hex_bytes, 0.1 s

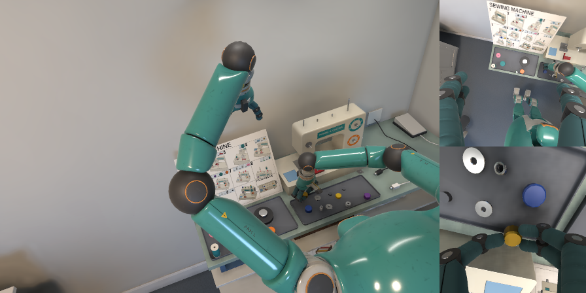R 186 1100 870, -1 99 12, -82 6 -57, 18, tips 0 -19 129, 12 15 131, -12 16 131. L -45 535 689, -14 96 24, 90 2 44, 126, tips 0 75 145, 12 -74 147, -12 -74 147. Base. Camera 1136, -11 65 75, 99 17 0

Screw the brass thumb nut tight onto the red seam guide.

7B67416F97E27F76E8FA4800800800800800800800800800800800800800800800000800800800800800800800800800800800800
